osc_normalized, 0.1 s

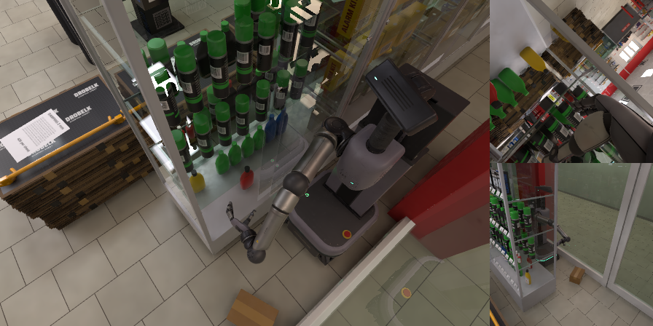R 501 -198 385, -79 -59 -16, 60 -80 0, 81, tips 13 -11 103, 18 88 105, 3 89 106, -11 90 102. Camera 763 141 1496, -32 -39 -86, -77 63 0

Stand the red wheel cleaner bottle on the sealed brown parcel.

[-0.001, 0.001, -0.063, 0.000, 0.000, 0.000, -1.00, 0.000, 0.000, 0.000, 0.000, 0.000, 0.000, 0.000, 0.000, 0.000, 0.000, 0.000, 0.000]
